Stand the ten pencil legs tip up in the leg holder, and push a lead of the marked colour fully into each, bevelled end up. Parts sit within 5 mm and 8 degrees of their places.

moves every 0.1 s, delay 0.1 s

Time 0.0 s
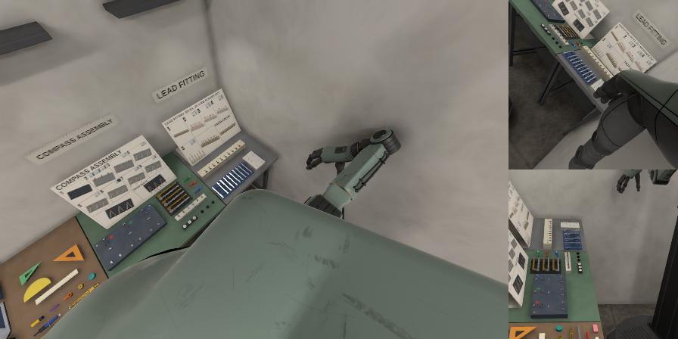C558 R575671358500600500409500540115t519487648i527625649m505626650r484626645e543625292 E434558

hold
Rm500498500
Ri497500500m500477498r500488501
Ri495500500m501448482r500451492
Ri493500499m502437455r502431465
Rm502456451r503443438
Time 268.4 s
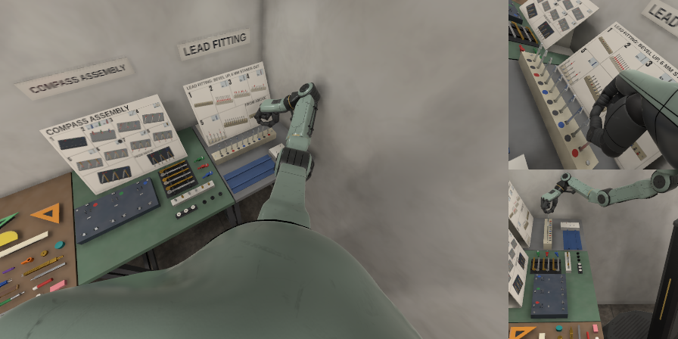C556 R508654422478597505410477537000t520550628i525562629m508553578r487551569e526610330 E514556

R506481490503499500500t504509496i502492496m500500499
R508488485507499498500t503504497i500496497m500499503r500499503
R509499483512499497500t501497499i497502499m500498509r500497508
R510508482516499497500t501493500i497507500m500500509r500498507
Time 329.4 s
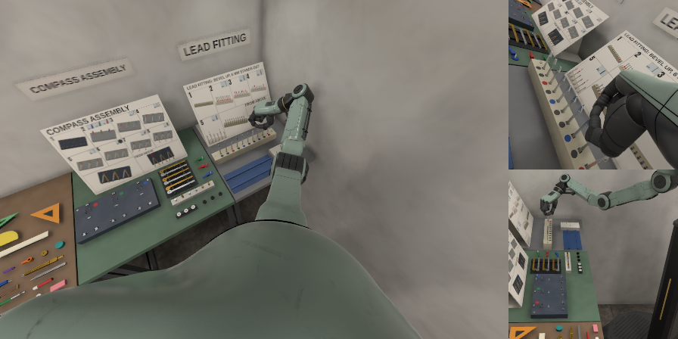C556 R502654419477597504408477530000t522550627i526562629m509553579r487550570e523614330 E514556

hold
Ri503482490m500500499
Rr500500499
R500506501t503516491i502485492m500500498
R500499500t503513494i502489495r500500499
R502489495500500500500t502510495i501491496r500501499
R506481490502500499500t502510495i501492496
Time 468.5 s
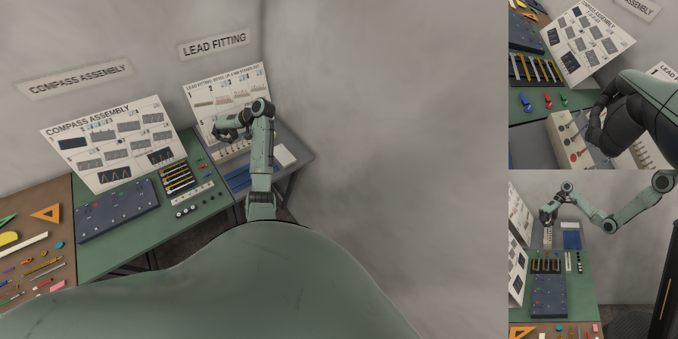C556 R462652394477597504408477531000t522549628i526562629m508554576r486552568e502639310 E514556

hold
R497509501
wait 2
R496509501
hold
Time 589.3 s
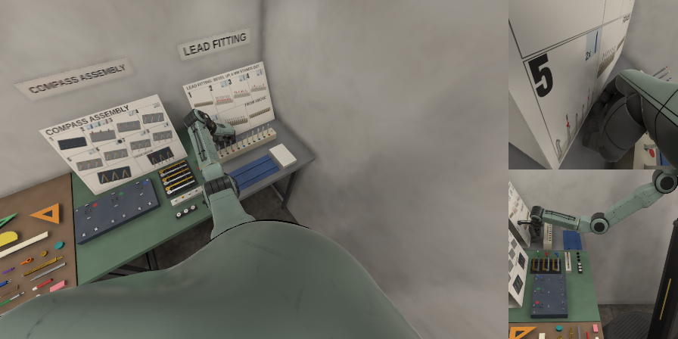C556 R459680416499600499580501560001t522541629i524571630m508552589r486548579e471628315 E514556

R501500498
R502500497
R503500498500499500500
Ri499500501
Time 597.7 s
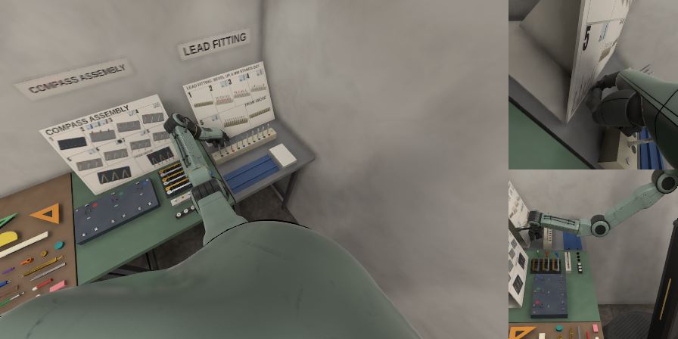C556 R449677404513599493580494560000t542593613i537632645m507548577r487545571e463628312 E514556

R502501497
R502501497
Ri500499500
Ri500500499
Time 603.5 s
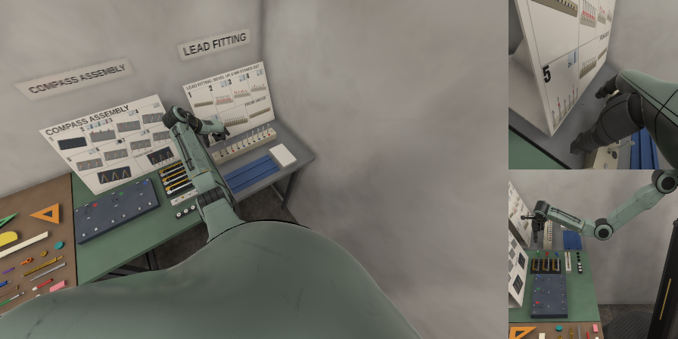C556 R451663405505600505580494560069t524501651i522626648m508550586r487546576e466633308 E514556

hold
hold
Rt500505501i500497501
Rt500509501i499493502
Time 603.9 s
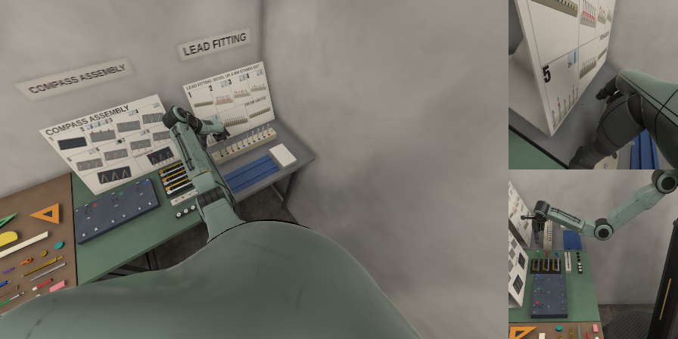C556 R451663405505600505580494560082t519487648i520625648m508552590r487548580e466633308 E514556

Rt500511501i500491501
Rt500511500i500490501
Rt500510500i500491500
Rt500510500i500490500
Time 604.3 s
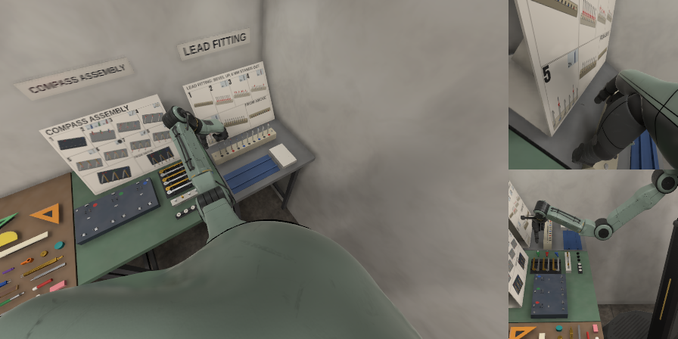C556 R451663405505600505580494560061t520502649i520613650m508552590r487548580e466633308 E514556

Rt500509497i500490499
Rt500510491i500490494
Rt501511484i500490488
Rt501508485i501491484
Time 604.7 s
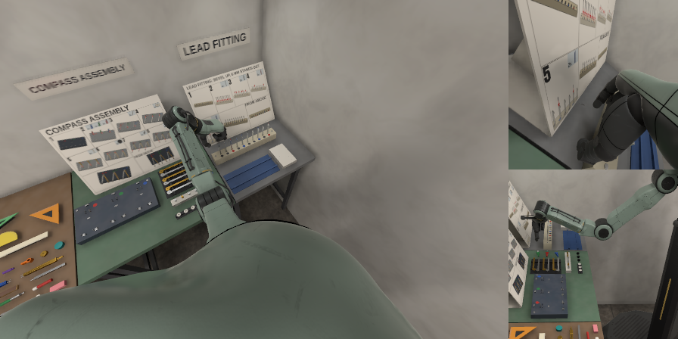C556 R451663405505600505580494560040t520516643i520598646m508552590r487548580e466633308 E514556

Rt501506489i502492487
Rt501506495i502492493
Rt501508498i501491498
Rt500509500i501490500
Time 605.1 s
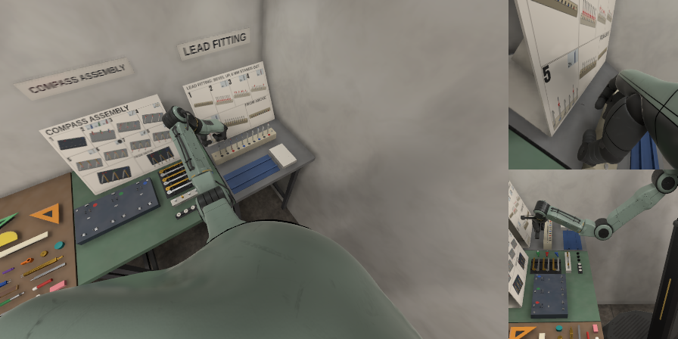C556 R451663405505600505580494560025t522525629i522586631m508552590r487548580e466633308 E514556

Rt500506500i501490500
Rt501505500i501494500
Rt501506500i501494500
Rt500507500i500495500
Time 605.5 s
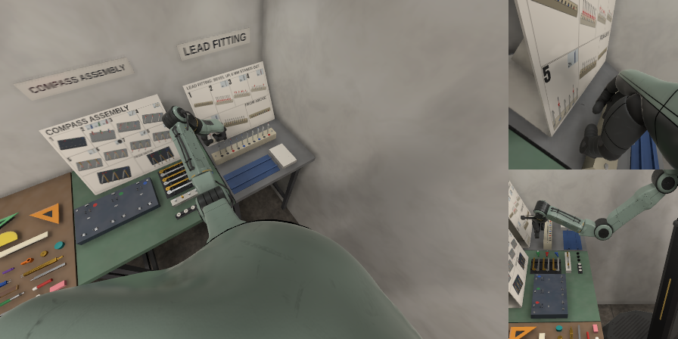C556 R451663405505600505580494560011t522534629i524575631m508552590r487548580e466633308 E514556

Rt500497499i500498499
Rt500499498i501496498m500500497r500500498
Rt500499500i500499500m500501500r499500500
Rt500503501m500500501r500500501
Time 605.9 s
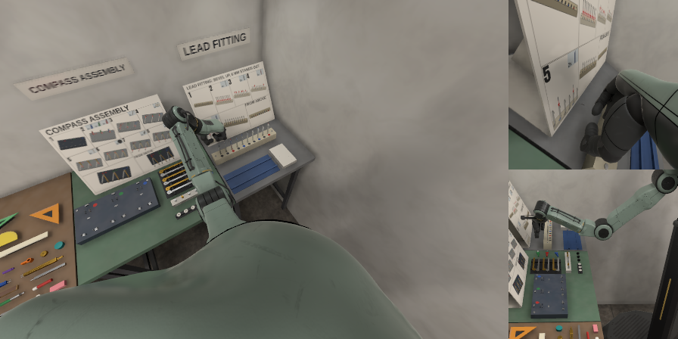C556 R451663405505600505580494560007t522536628i524571630m508552588r487549579e466633308 E514556

Rt500504501r500500501
Rt500505500
Rt500501499i500498499m500500499
Rt500502498i501496498m500500497r500500497
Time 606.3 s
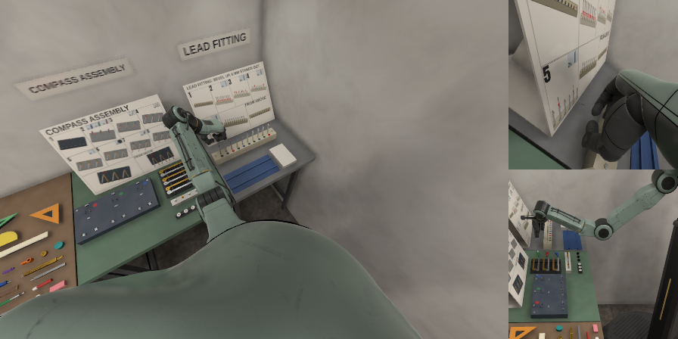C556 R451663405505600505580494560002t522540629i524571631m508552590r487548580e466633308 E514556

Rt500501500i500501500m500501500r500499500
Ri500502501m500500501r500500501
Rm500500502
hold
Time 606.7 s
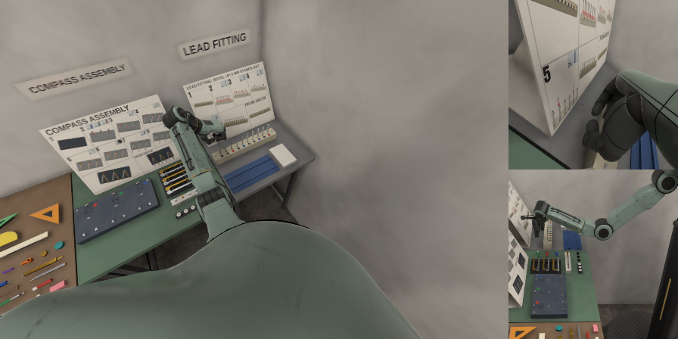C556 R451663405505600505580494560001t522541629i524571631m508552589r487548580e466633308 E514556

hold
R504502503
R510504507500499499500
R518507513499499499500
R524509517499499499500
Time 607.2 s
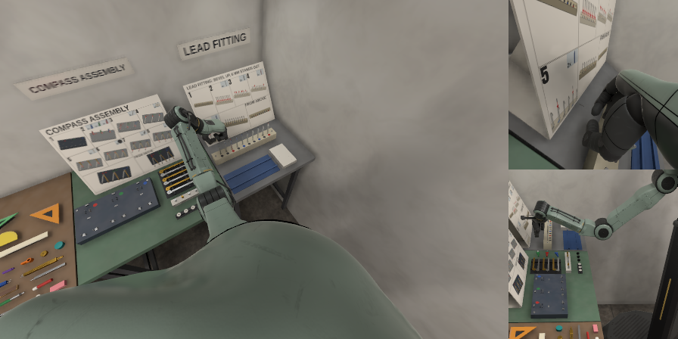C556 R453664406505600504580493560001t522541629i524571631m508552590r487548580e467633308 E514556

R525511517499499499500
R522513516499499499500
R515515513
R510516509
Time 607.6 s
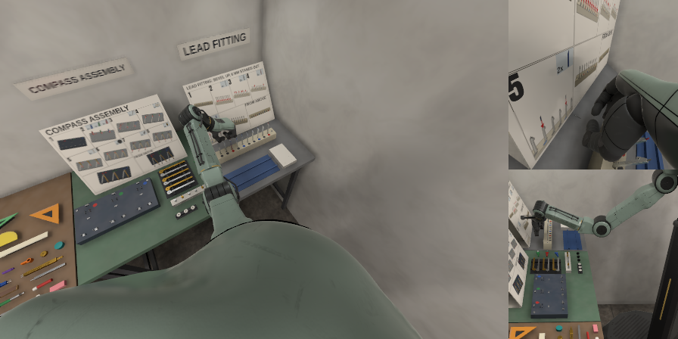C556 R463669413507600502579493562001t522541629i524571631m508552590r487548580e471631312 E514556

R506514506
R504511505
hold
hold
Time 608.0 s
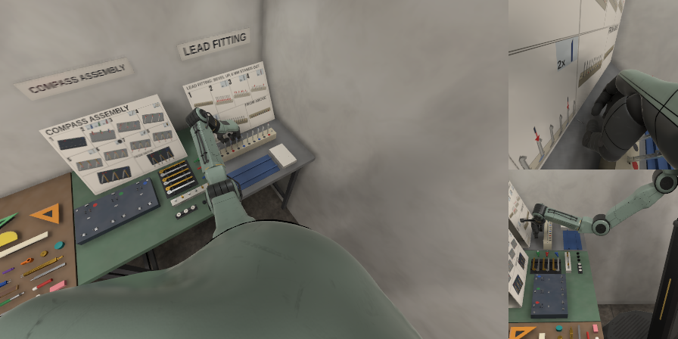C556 R466675417507600502578493562001t522541629i524571631m508552590r487548580e473630314 E514556

R500500499
hold
hold
hold
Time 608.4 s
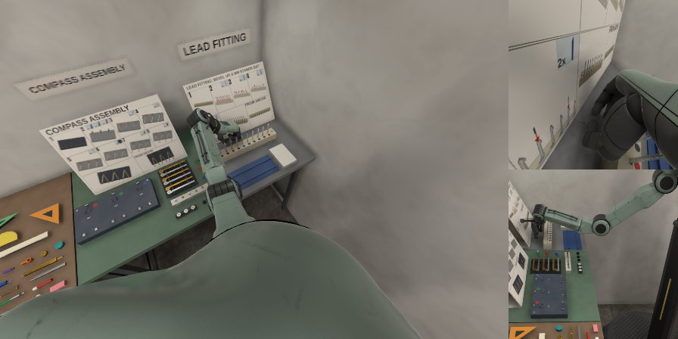C556 R466676417507600502578493562001t522541629i524571631m508552590r487548580e473631314 E514556

R498503501
R497507502
R496509502
R497509501
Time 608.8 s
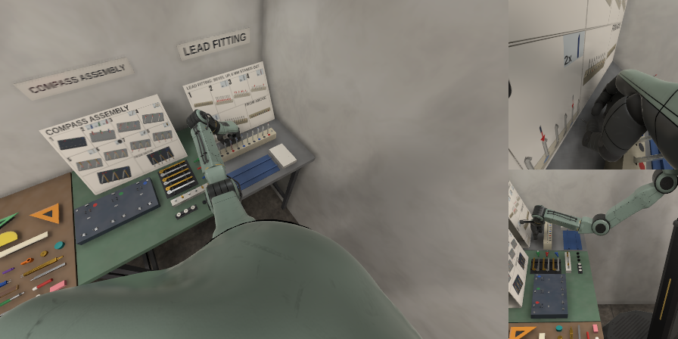C556 R465678417507600502578493562001t522541629i524571631m508552590r487548580e472630314 E514556

R498507501
R500506501
R500505500
R501505499
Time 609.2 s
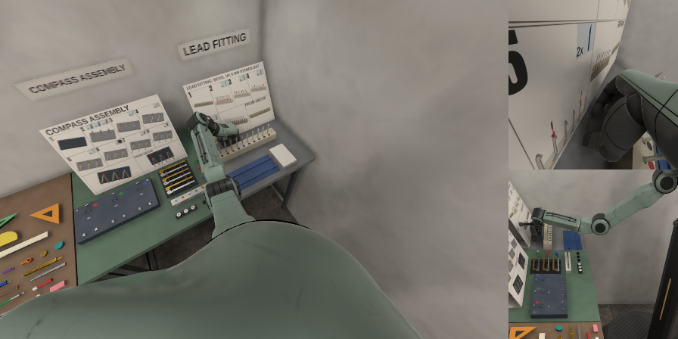C556 R465680418507600503578493562001t522541628i524571631m508552590r487548580e472629315 E514556

hold
Ri499500500
Rt500500501
hold
Rt500501501i500499500
Rt500504501i500495501
hold
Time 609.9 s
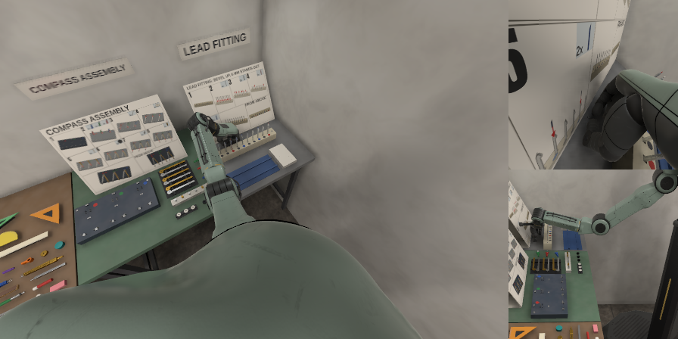C556 R464681418507600503578493562000t522542628i524571630m508552590r487548580e472630315 E514556

R501505500i501495500
Rt500503500i501495500
Rt500503500
hold
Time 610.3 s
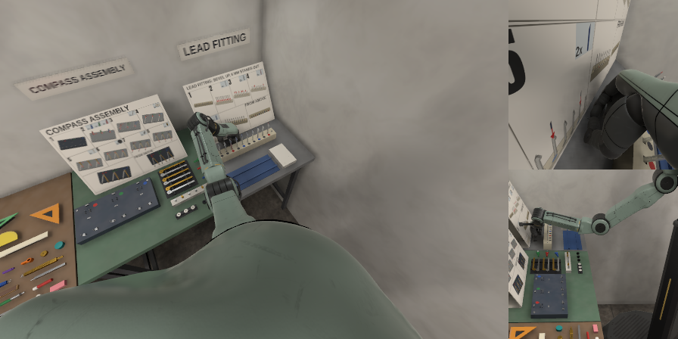C556 R465681418507600503578493562000t522547628i525564630m508552590r487548580e472630315 E514556

Rt501503501
Rt501500500i500499500
Rt501502499i500497499m500500497r500500497
Rt501504497i501495497m500499496r500500496
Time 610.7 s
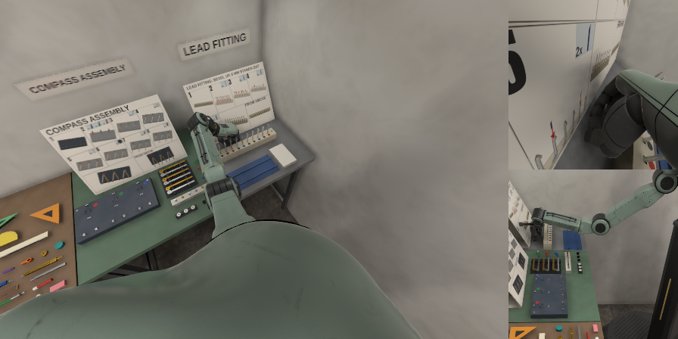C556 R465681418507600503578493562000t522548628i525564630m508552590r487548580e472630315 E514556

Rt501505497i501494497m500500496
Rm500500496r500500497
R500504499m500500496r500500497
Rm500500496r500500497
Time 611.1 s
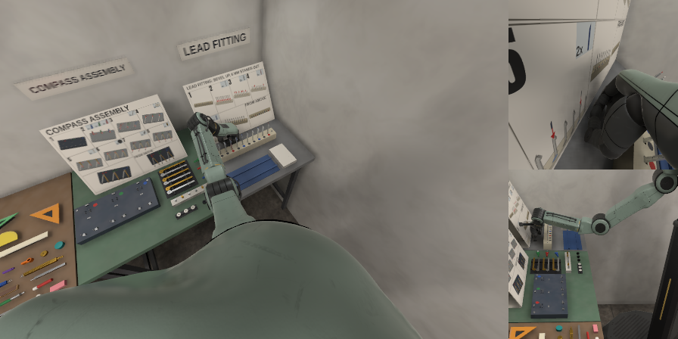C556 R465681418507600503578493562000t522547628i525563630m508552584r487549575e472630315 E514556

Rm500500496r500501497
Rm500500496r500501497
hold
Rt501507497i501494497m500501497r500501497
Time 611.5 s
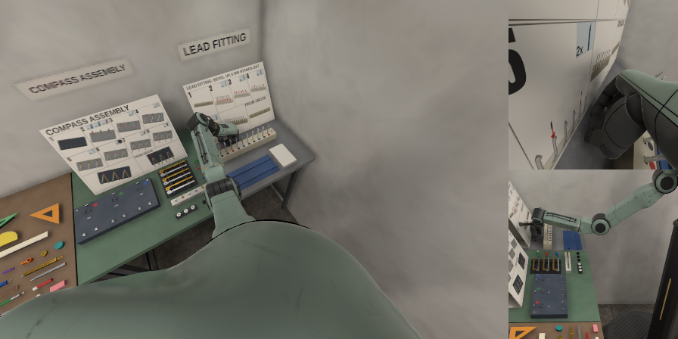C556 R465681418507600503578493562000t522547628i525563630m508552579r487550571e472630315 E514556

Rt502509496i502492496
Rm500501498r500501498
Ri501491496m500501499r500501499
hold
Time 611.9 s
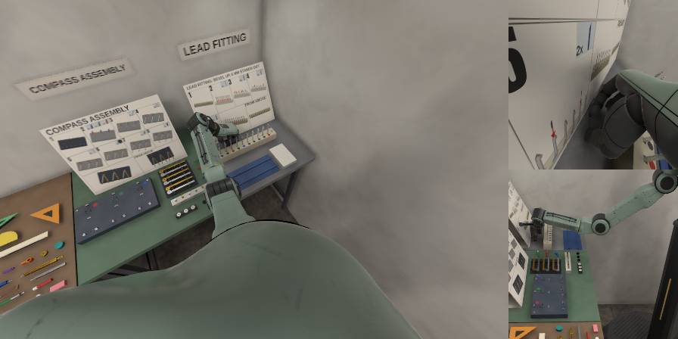C556 R465681418507600503578493562000t522548628i528563630m508553576r487551568e472630315 E514556

hold
hold
Rt503511494i501490494
Rt503513493i501487492
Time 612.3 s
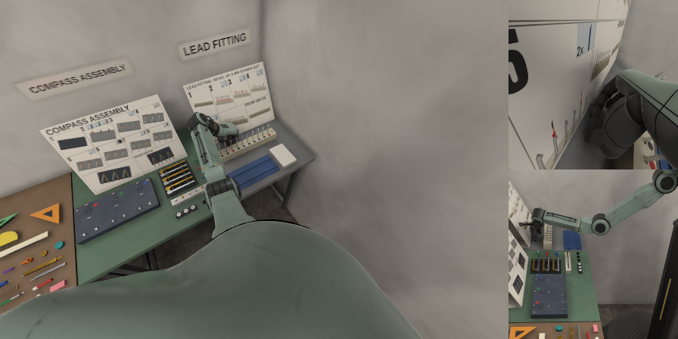C556 R464681418507600503578493562000t522548628i527563630m508554576r487551568e472630315 E514556

Rt502514493
hold
Rt503514492
hold
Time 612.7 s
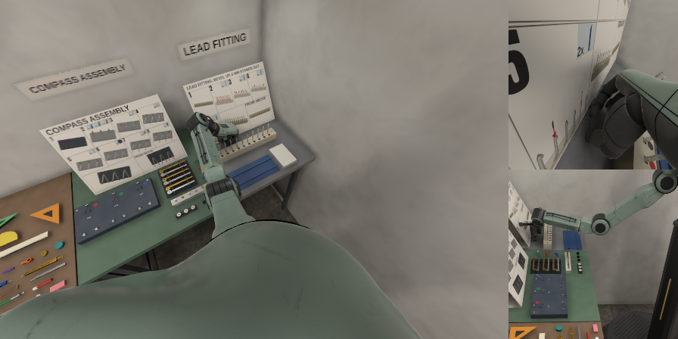C556 R464681418507600503578493562000t521548628i527563630m508554576r487551568e472630314 E514556

hold
Rt504518490i502483489
Rt505519489i502483488
Ri503482488
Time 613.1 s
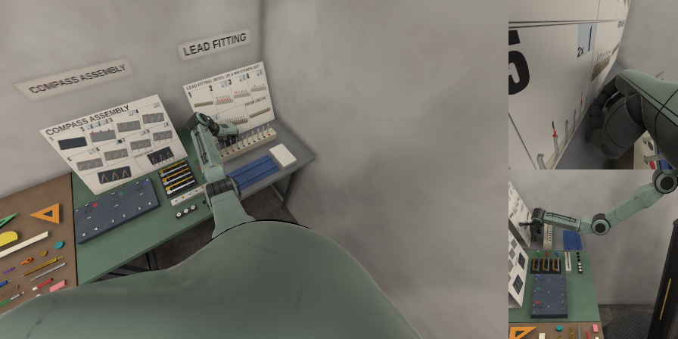C556 R464681418507600503578493562000t521548628i526563630m508554576r487551568e472630315 E514556

Rt504519489
Rt504515492i503487493
Rt503512494i502489495m500500501
Rt504510496i502492496m500500502r500500501
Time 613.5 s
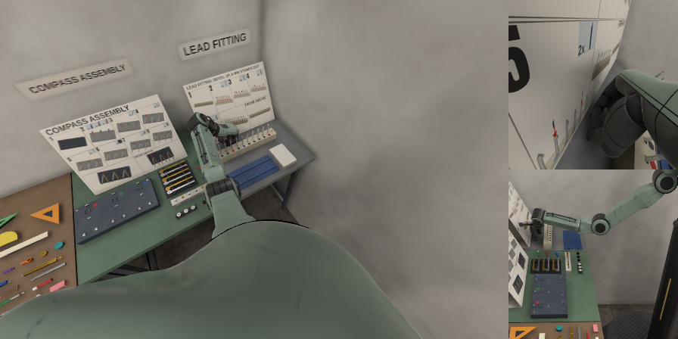C556 R464681418507600503578493562000t520550627i526559628m508554576r487551568e472630314 E514556

Rt504507497i501494497m500499503r500499502
Rt503504499i500497499m500499504r500499504
R501503499t503503500i500498500m500499505r500499504
R501502499m500500505r500499504
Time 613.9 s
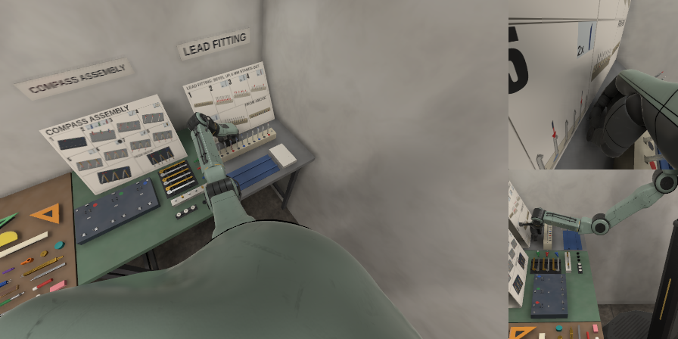C556 R464681418507600503578493562000t520550628i526559629m508553580r487550571e472630314 E514556

R501501499t503503499r500499503
Rm500500502
R500501499m500500502r500500501
R500500499r500500501
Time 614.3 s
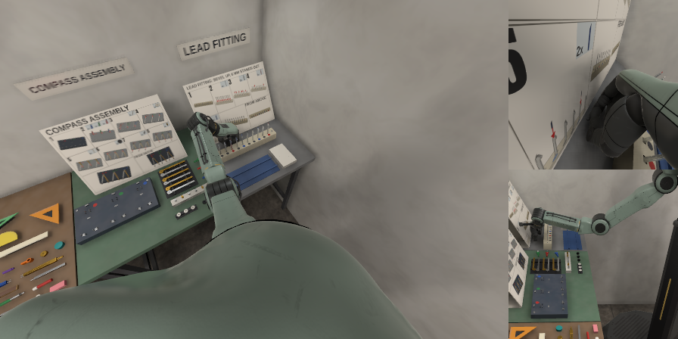C556 R465681418507600503578493562000t520550628i526560630m508552584r487549575e472630314 E514556

hold
R501499500
hold
R500498500
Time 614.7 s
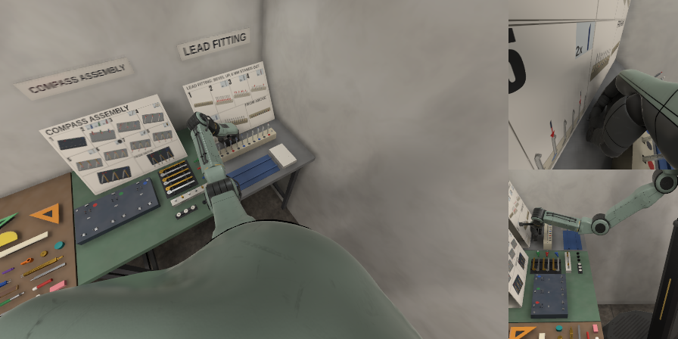C556 R465680417507600502578493562000t520549628i526560630m508553585r487549575e472630314 E514556

R500498500
R500497500
R500496500
R500496500
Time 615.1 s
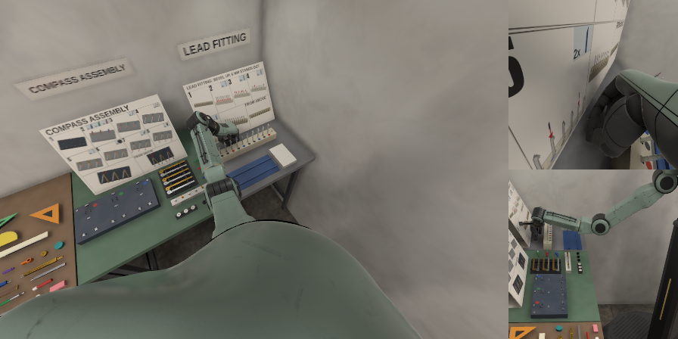C556 R465679417507600503578493562000t520549629i526560630m508553585r487549575e472630314 E514556

hold
hold
hold
R500494500
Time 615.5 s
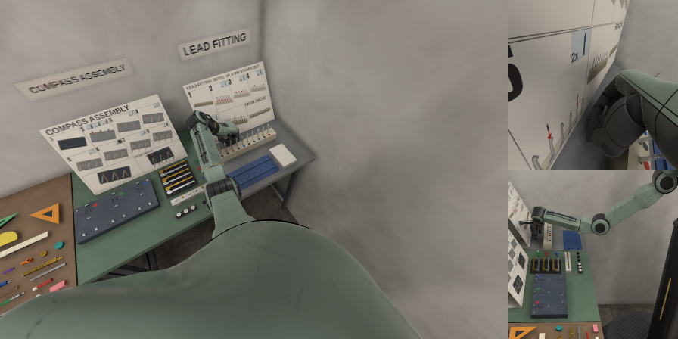C556 R465679417507600503578493562000t520549629i526560630m508553585r487549575e472630314 E514556

R501488499
R501482498500499500500
R501477496500497499500
R500471494501494499500
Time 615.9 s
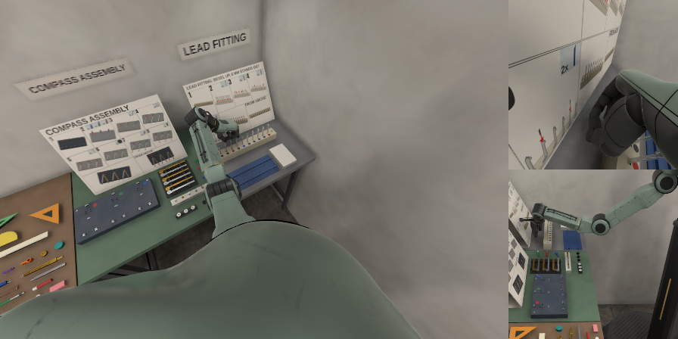C556 R465672417507600503578493563000t520549629i526560630m508553585r487549575e472630314 E514556

R499468492502492498500
R499467492502489497500
R499470492501487497500
R499478493500485496500
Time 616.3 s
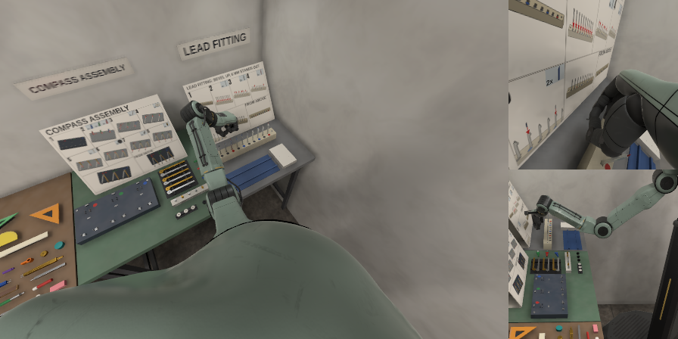C556 R465658414509599507567488573000t520549629i526560630m508553585r487549575e473634310 E514556

R499486495499484495500
R499489496499484495500
R499489496499483496500
R499490495499483496500
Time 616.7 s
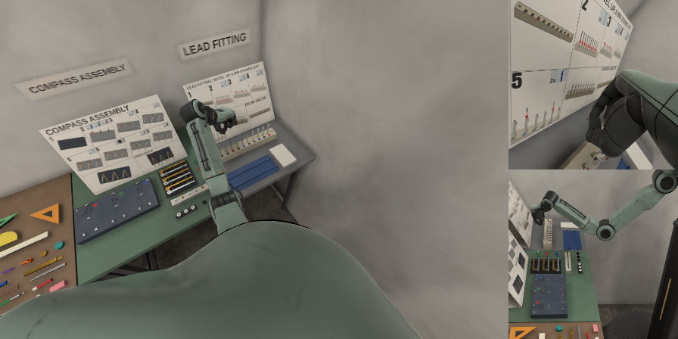C556 R464652411514599509547485587000t520549629i526560630m508553585r487549575e475637307 E514556

R499490495499484495500
R499491495499484495500
R498490495499484495500
R498489496499483495500
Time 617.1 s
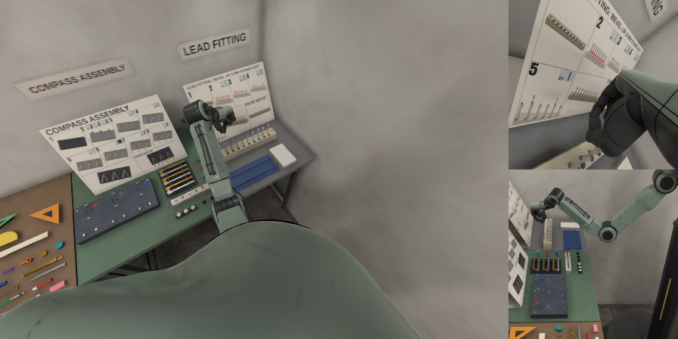C556 R464647409519597512522484596000t521549629i526560630m508553585r487549575e477640304 E514556

R499490496499483496500
R499492495499484496500
R499494494500484495500
R498496493502484495500
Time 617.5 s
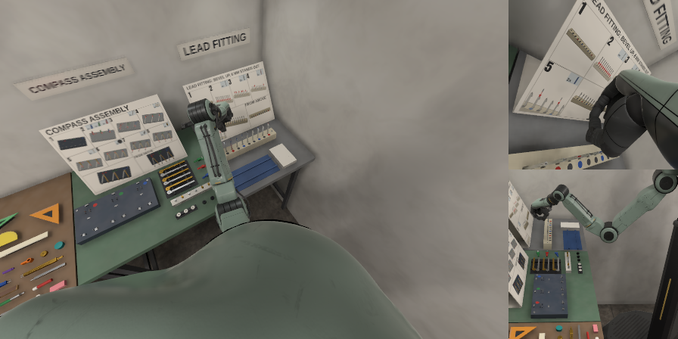C556 R463643408523596516496484599000t521549629i526560630m508553585r487549575e479642303 E514556

R498498493504485495500
R498500493505485495500
R499501493505485495500
R499501493505485494500
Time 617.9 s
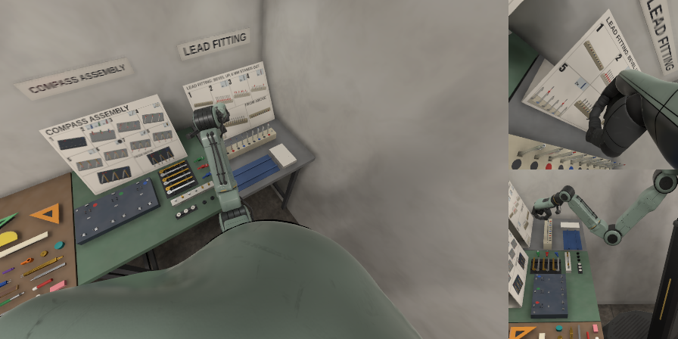C556 R463642405526592528471480594000t521549629i526560630m508553585r487549575e482646298 E514556

R499501493505484494500
R498501493504484495500
R498501493504485495500
R499501493505485495500
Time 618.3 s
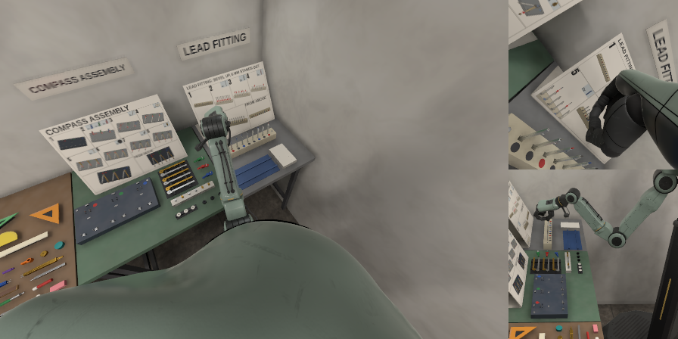C556 R462642402526588541448477582000t521549629i526560630m508553585r487549575e486650292 E514556

R499501492505484495500
R499501492505484495500
R499501493505485495500
R498502493504485494500
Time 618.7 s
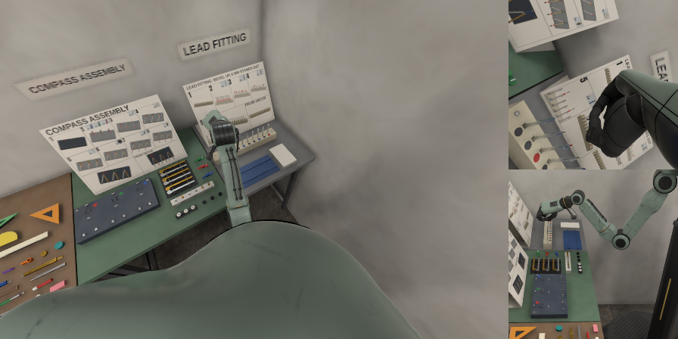C556 R461642400521582553428476565000t521549629i526560630m508553585r487549575e490653287 E514556

R499501493504484494500
R499501493505484495500
R499502493505485495500
R499502493505486496500
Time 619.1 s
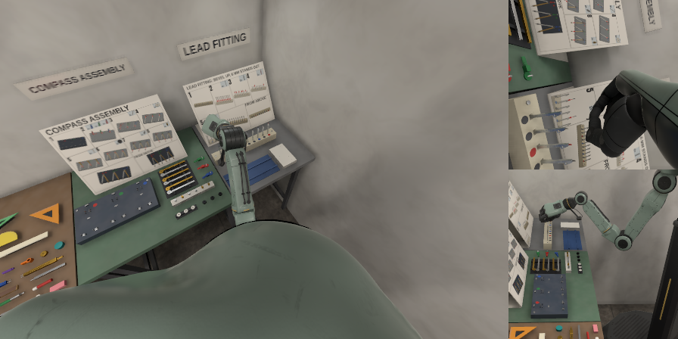C556 R460643397515576564413479544000t521549629i526560630m508553585r487549575e493654283 E514556

R499504494505487497500
R500505495505489498500
R500506495505490499500
R500506495505490500500
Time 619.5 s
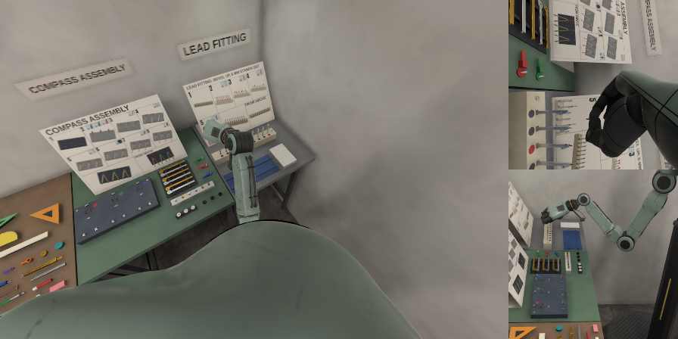C556 R459644395505570572405481525000t521549629i526560630m508553585r487549575e496656280 E514556

R499506495505490499500
R499504496504491499500
R499504497503493500500
R500503498
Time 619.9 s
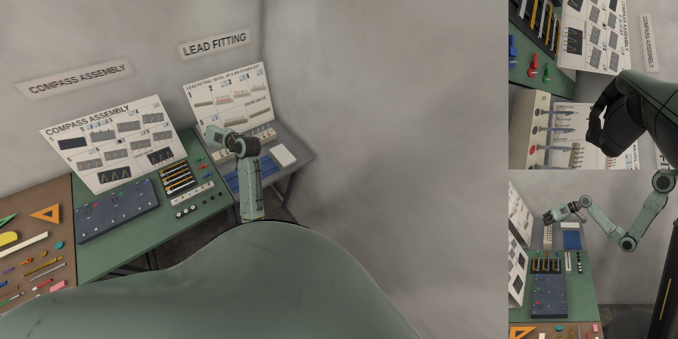C556 R458646393495564576402481510000t521549629i526560630m508553585r487549575e498657277 E514556

hold
hold
hold
R498502500
R495505499
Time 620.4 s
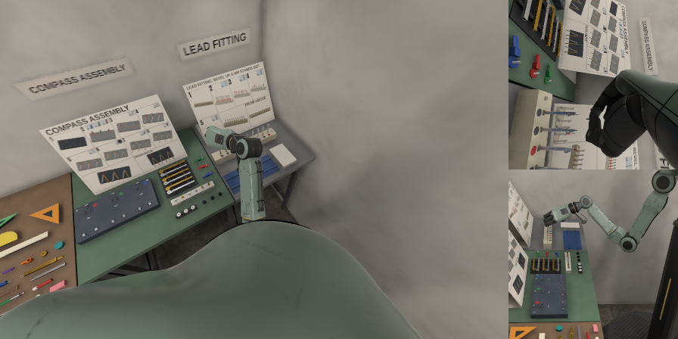C556 R458647392494564577402480509000t521549629i526560630m508553585r487549575e498657276 E514556

R494507499500500499500
R495508499
R496507500
R498505500
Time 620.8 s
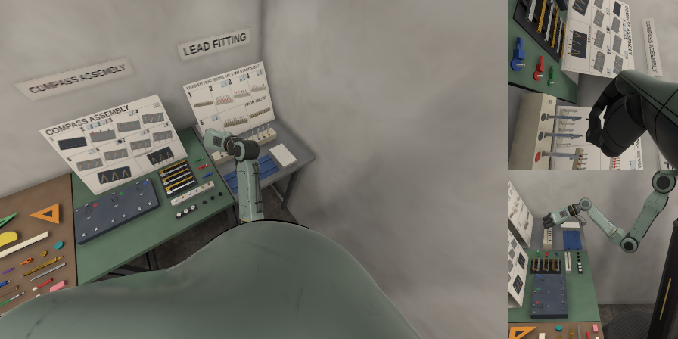C556 R456650392494564577402481509000t521549629i526560630m508553585r487549575e498658275 E514556

R500503500
hold
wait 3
R499501500
R499502500
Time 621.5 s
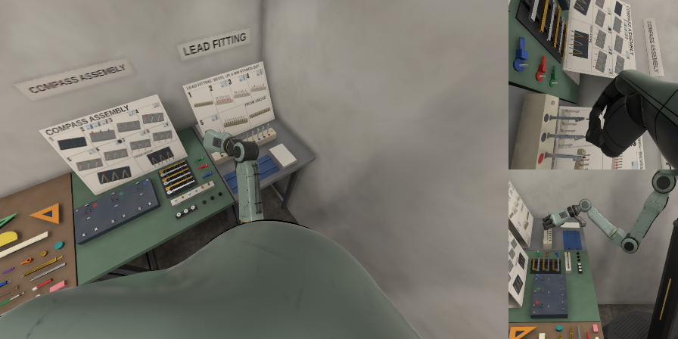C556 R456651392494564577402481509000t521549629i526560630m508553585r487549575e497658274 E514556

hold
R500501500
hold
hold
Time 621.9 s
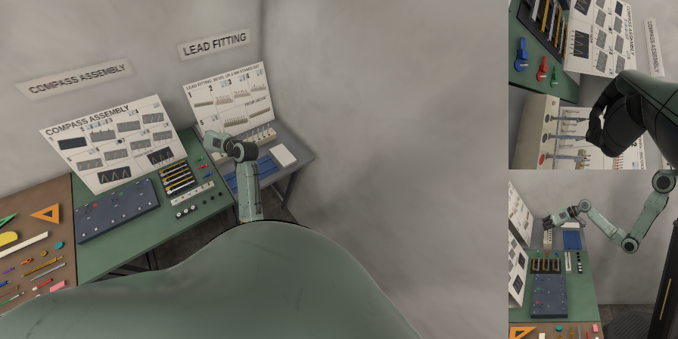C556 R456652392494564577402481509000t521549629i526560630m508553585r487549575e497658274 E514556

hold
R500501500
hold
hold
R500500501
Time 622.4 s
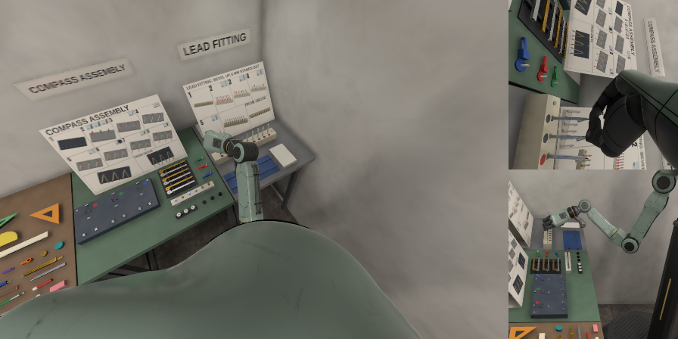C556 R456652392494564577402481509000t521549629i526560630m508553585r487549575e497658274 E514556

hold
hold
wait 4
R501500501
hold
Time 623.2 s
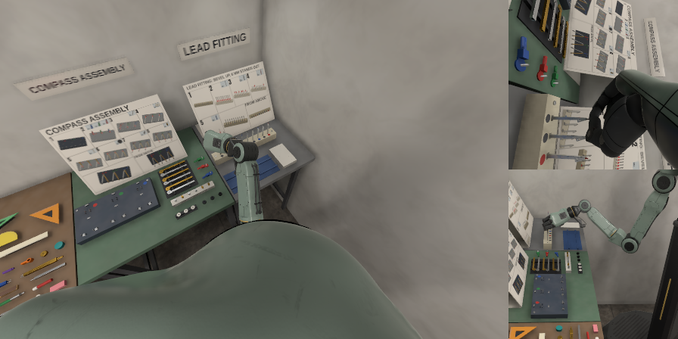C556 R456652392494564577402481509000t521549629i526560630m508553585r487549575e497658274 E514556

hold
hold
R500500500503500502500
R500500499507500504500
